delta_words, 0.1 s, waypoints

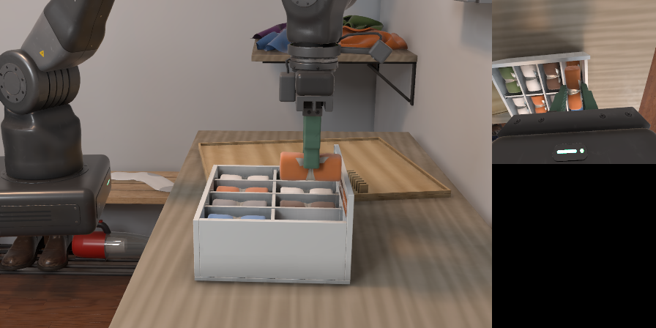R 89 244 878, 0 100 0, -5 0 -100, 28. Base. Camera 419, 0 28 96, 100 0 0

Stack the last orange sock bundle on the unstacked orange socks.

R down 40 close 13 B500501500
